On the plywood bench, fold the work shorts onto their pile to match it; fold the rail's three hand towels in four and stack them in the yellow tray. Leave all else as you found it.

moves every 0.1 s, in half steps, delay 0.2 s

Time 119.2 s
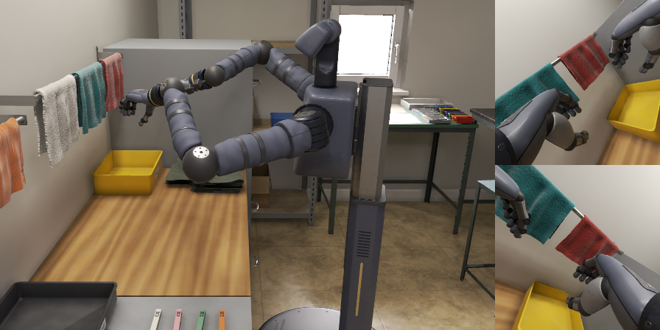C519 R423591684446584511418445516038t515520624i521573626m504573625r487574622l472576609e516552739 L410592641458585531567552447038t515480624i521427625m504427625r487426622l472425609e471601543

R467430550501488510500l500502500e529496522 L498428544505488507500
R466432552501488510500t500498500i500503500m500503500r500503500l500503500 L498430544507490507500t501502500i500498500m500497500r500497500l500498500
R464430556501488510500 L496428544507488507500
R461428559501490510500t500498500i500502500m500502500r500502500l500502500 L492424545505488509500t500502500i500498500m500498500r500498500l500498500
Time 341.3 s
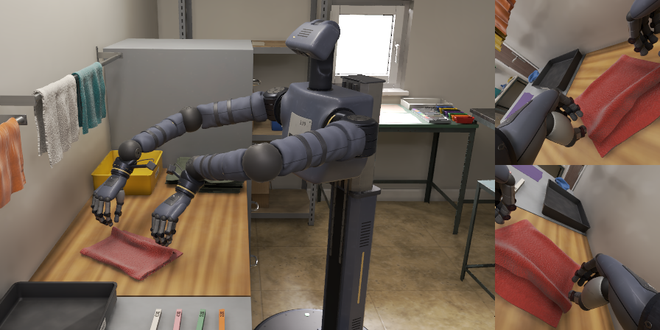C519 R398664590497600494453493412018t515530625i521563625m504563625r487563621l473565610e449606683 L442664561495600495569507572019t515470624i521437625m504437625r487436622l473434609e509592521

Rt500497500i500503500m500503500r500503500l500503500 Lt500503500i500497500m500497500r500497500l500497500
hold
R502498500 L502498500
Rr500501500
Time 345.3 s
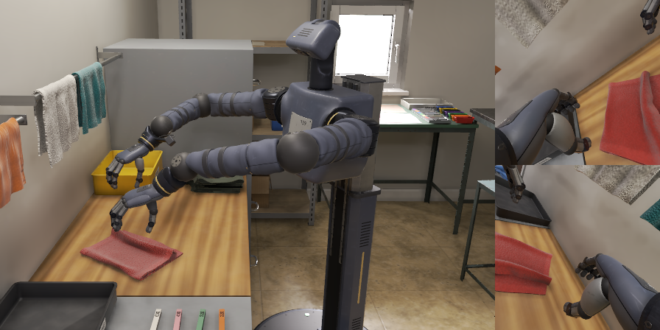C519 R403644611484598486424479439063t515508625i521586625m504586625r487587622l472589609e455600707 L427644543481598500598519508064t515492624i521414625m504414625r487413622l473412609e526581504

R488522428505474491500t500498500i500502500m500502500r500502500l500501500e476498428 L516522541507470493500t500502500i500498500m500498500r500498500l500498500
R491526438503474490500t500498500l500502500e481502433 L515526536507470493500
R491530448504476488500t500497500i500502500m500502500r500502500l500502499e487508438 L515532534507470493500t500502500i500498500m500498500r500498500l500498499
R492538458506476489500t500498500e490514440 L514536530507470493500
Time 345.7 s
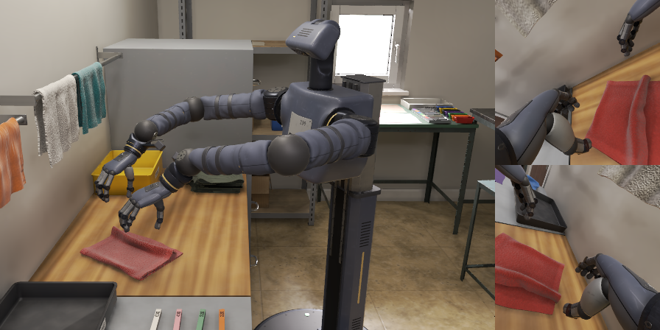C519 R401648595494599489435487425067t515506625i521588625m504588625r487589622l472590609e449600691 L430648551485599502594513530067t515494624i521412625m504412625r487411622l473410609e521584508

R493542465505476491500t500498500i500502500m500502500r501502500l500503499 L510540528509470493500t500502500i500498500m500498500r500498500
R496544473505474491500 L511544524509468491500t500502500
R499546482505476491500t500498500 L511546522507470491500m500498500r500498500l499496499
R499552490505480493500t500499500i500501500r500501500l500502499 L510552518505476495500i500499500e481526524
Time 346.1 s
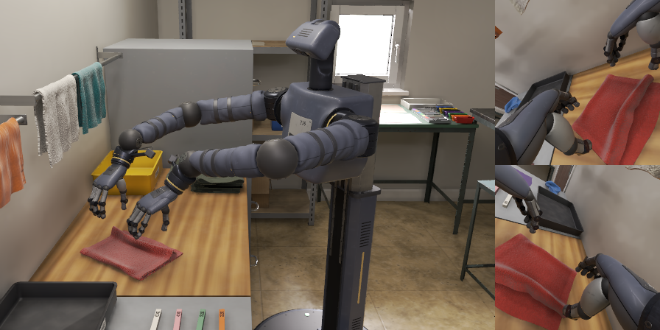C519 R399655587503600491447494415071t515504625i521590625m504590625r487590622l473589609e448603682 L433655557489599505587507548071t515496624i521410626m504410625r487410622l473411609e517588512

R502558498503486496500 L508560515505484497500e483526522
R503556505500494498500 L507556511502492498500
R505550509t500503500i500496500m500496500r500496500l499498501 L505548507t500496500i500504500m500504500r501504500l500503501
R503528506t500504500 L503528505t500495500i500502500m500501500
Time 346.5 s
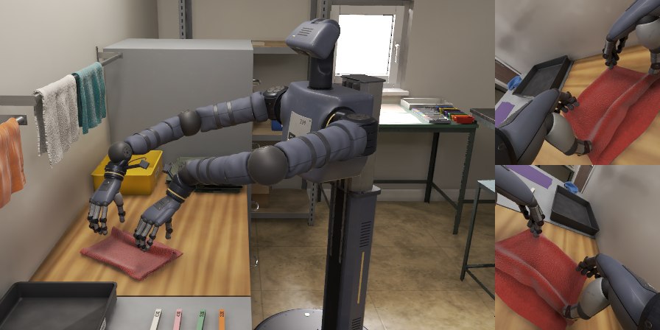C519 R400668584510599496461500408073t515503625i521591625m504591625r488592622l473591609e449611673 L435668561493599508577500564073t515497624i521409626m504409625r487408622l472408608e512595518

R505514507t500501500i500499500m500499500r500499500l499502499 L503516505t501500500i500501500m500501500r500501500l500499500
R505508507m500502500 L505508507t500502500
R507508511t500497500i500503500m500504500r500503500l500504499 L509508511t500504500i500498500m500498500r500497500l500495498
R508506513 L510506514i500498500
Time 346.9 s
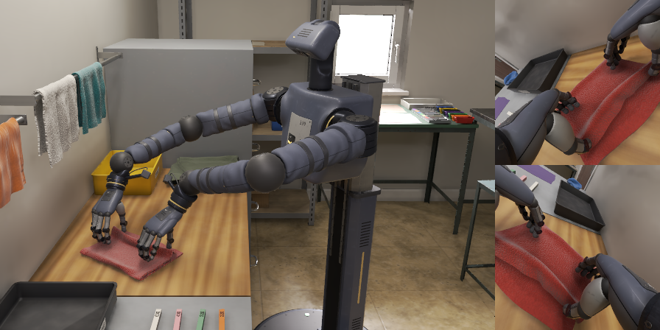C519 R401674586510599496461500408068t515505625i521588625m504588625r488589622l473589609e450613674 L436674562493599508577500564069t515494624i521411626m504410625r488411622l472410609e511598519

R510504516i500502500 L510504516
R514502518 L512500518
R515500522 L513500520
R515500522e502490531 L515500522
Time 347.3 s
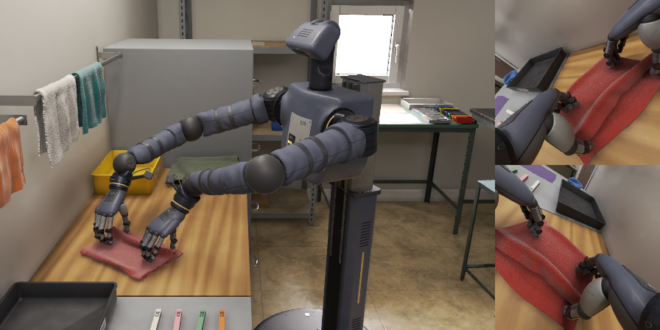C519 R402675589510599496461500408073t515503625i521591625m504591625r488591622l472593608e450613678 L438675565493599508577500564074t515497624i521409626m504409625r488409622l473406607e511599520

R515500524 L515500524
R517498525 L516500527
R518502527 L516500527
R517500525 L517500525
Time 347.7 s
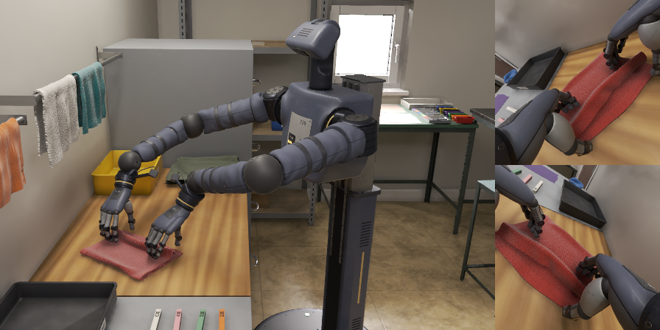C519 R405675594510599496460500408074t515503625i521591625m504591625r488591622l472593608e451612685 L441675570493599508577500564074t515497624i521409626m504408625r488409622l473406607e510600522

R515500524 L517500525e492500511
R515498524 L517500525e493494509
R517498525 L517500525
R517500525 L516500527
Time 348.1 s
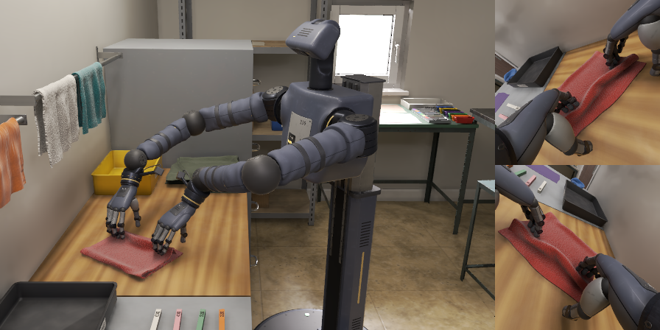C519 R409675599510599496460500408074t515503625i521591625m504591625r488591622l472593608e452612692 L445675576493599508577501564074t515497624i521409626m504408625r488409622l473406607e508600524

R517500525 L517500525
R516500527 L517500525
R517500525 L517500525
R515500522 L515500522
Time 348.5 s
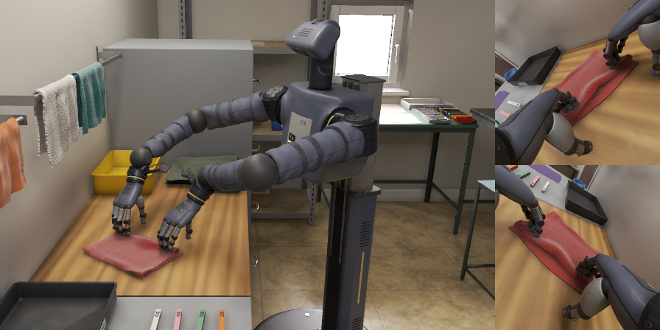C519 R412675604510599496460500408074t515503625i521591625m504592625r488591622l472593608e454611698 L448675581493599508577500564074t515497624i521409626m504408625r488409622l473406607e507601526

R513498520 L513498520
R512496518 L512496518
R510492518 L510492518
R510484514 L510484516
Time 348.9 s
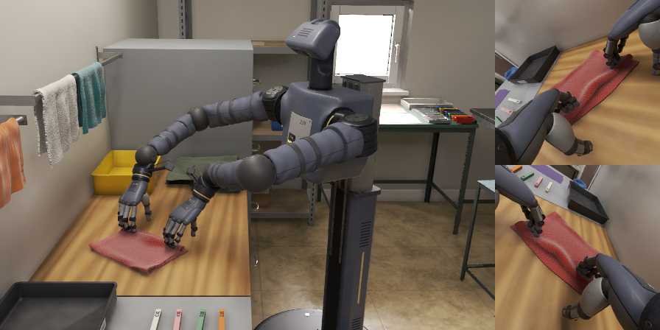C519 R416675609510599496461500408074t515503625i521591625m504592625r488591622l472593608e455610703 L451675586493599508577500564074t515497624i521409626m504408625r488409622l473406607e506602528

R509478511 L508478513
R505478509 L507478509e495484503
R505482507 L505482505e495482503
Le498492502
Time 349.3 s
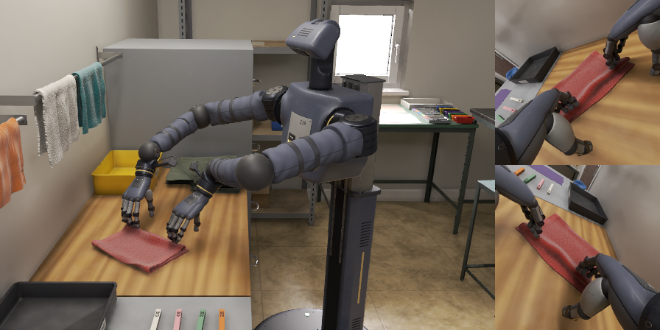C519 R417671612510599496461500408074t515503625i521591625m504592625r488591622l472593608e456609706 L453671589493599508577500564074t515497624i521409626m504408625r488409622l473406607e505600529

R500496500
L500500500
hold
Rt500499500r500499500l500499500 L500498498t500499500r500501500l500502501
